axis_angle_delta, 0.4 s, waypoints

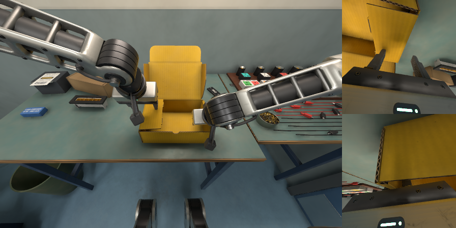R 411 -138 25, 56 -9 -83, 2 100 -9, 14. L 418 88 97, 43 -1 -90, 2 100 0, 70. Base. Head -1 47. Camera 119 -1 375, 68 -1 -73, -2 -100 0

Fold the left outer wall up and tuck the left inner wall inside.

right position: 0.2 -0.1 -0.2; rotation: -0.65 -0.76 -0.03 1.0; gripper: 1.2
left position: -0.2 -1.2 -3.4; rotation: -0.07 -1.00 -0.05 7.8; gripper: 4.7
base: 0.0 0.0 0.0
